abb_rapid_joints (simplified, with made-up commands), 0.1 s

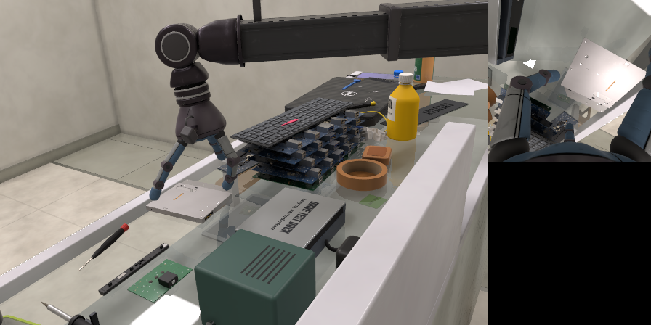R joints 59 207 207 5 -98 31, 488 -691 48, 0 17 -99, 0 -99 -17, 142, tips 0 -26 146, 95 55 129, -95 54 129. Torso joints 571. Camera 1038 -217 400, -74 -54 -40, -56 82 -7
MoveAbsJ [59.1,206.9,206.9,5.1,-98.4,31.1], v10, fine, tool0;
g_MoveTo 142.1;
Set_thumb [0.0,-25.7,146.2];
Set_index [95.3,55.2,128.6];
Set_middle [-94.5,54.4,129.4];
Set_torso [570.6];

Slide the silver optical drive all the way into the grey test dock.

g_MoveTo 141.6;
Set_thumb [0.0,-26.1,145.9];
Set_index [98.0,56.1,126.3];
Set_middle [-97.9,56.3,126.7];
Set_torso [556.1];
